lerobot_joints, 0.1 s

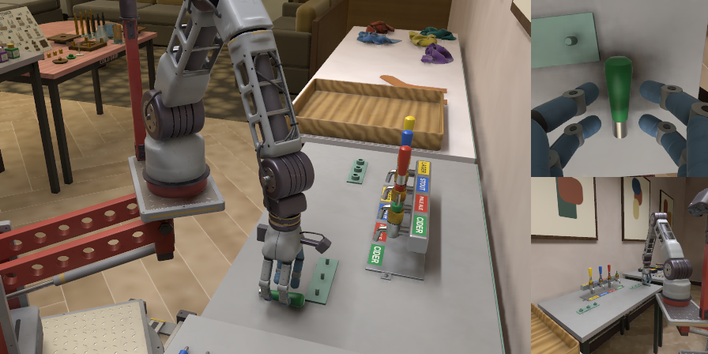R joints 75 32 117 0 30 55, 438 -469 33, 0 -1 -100, -63 -77 1, 37, tips 18 -26 147, 18 27 147, -18 27 147, -18 -27 147. Torso joints 316. Base. Camera 130 -1254 700, 29 85 -45, 95 -31 2
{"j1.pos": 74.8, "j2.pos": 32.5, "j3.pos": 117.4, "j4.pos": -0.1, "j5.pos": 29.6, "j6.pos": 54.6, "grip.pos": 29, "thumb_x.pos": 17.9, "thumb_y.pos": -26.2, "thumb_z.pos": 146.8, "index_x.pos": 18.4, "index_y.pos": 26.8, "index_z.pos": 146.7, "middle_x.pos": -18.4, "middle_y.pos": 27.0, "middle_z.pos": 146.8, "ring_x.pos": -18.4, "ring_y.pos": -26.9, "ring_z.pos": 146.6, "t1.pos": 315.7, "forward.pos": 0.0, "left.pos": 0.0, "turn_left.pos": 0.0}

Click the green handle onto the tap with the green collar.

{"j1.pos": 74.7, "j2.pos": 34.3, "j3.pos": 117.6, "j4.pos": -0.1, "j5.pos": 27.5, "j6.pos": 54.6, "grip.pos": 14, "thumb_x.pos": 17.9, "thumb_y.pos": -15.2, "thumb_z.pos": 146.8, "index_x.pos": 18.4, "index_y.pos": 15.3, "index_z.pos": 146.7, "middle_x.pos": -18.4, "middle_y.pos": 15.4, "middle_z.pos": 146.8, "ring_x.pos": -18.4, "ring_y.pos": -15.3, "ring_z.pos": 146.6, "t1.pos": 315.7, "forward.pos": 0.0, "left.pos": 0.0, "turn_left.pos": 0.0}
